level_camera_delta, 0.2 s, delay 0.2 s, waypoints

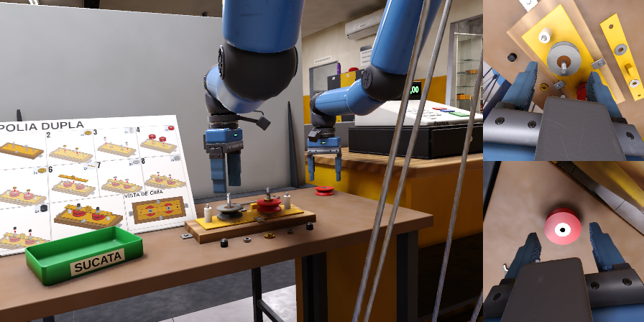R 250 191 1090, 0 100 0, 93 0 -37, 70. L -38 141 776, 0 100 0, 37 0 93, 70. Base. Camera 245, -1 12 99, 100 5 0

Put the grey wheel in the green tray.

R500501499500499500500 L500513500 B500500500
